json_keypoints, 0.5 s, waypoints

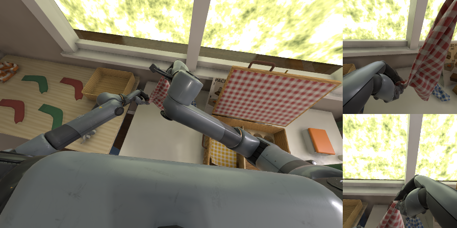R 489 62 1205, 31 51 -80, 91 -39 10, 0, tips 17 44 121, 24 55 125, 6 47 122, -14 42 56. L 488 181 978, -4 -64 -77, -100 6 0, 0, tips 17 -49 120, 24 -57 125, 6 -49 122, -14 -43 56. Base. Head 6 63. Camera 114 7 1602, 45 5 -89, 10 -99 0
{"right": {"points": [452.4, 0.9, 1300.9, 480.3, 66.3, 1203.7, 498.5, 58.5, 1205.8], "thumb": [17.3, 44.1, 121.5], "index": [24.2, 54.6, 124.7], "middle": [5.6, 47.3, 122.2], "ring": [-13.5, 42.5, 56.3]}, "left": {"points": [493.3, 257.3, 1070.6, 478.2, 181.4, 978.3, 498.1, 180.1, 978.3], "thumb": [17.0, -49.5, 119.9], "index": [24.4, -57.0, 125.1], "middle": [5.6, -48.9, 122.0], "ring": [-13.5, -42.7, 56.5]}, "base": [0.0, 0.0, 0.000], "head": [0.101, 1.098]}

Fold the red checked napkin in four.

{"right": {"points": [451.3, -0.3, 1302.3, 479.6, 65.7, 1205.7, 497.9, 57.9, 1207.7], "thumb": [21.3, 72.0, 106.5], "index": [22.6, 35.8, 116.5], "middle": [5.6, 36.8, 115.4], "ring": [-13.4, 42.6, 57.1]}, "left": {"points": [492.1, 258.0, 1069.7, 458.9, 183.2, 977.5, 515.5, 179.8, 977.3], "thumb": [16.9, -19.5, 123.4], "index": [25.7, -71.8, 124.7], "middle": [5.6, -72.6, 124.6], "ring": [-13.4, -39.9, 65.8]}, "head": [0.088, 1.095]}
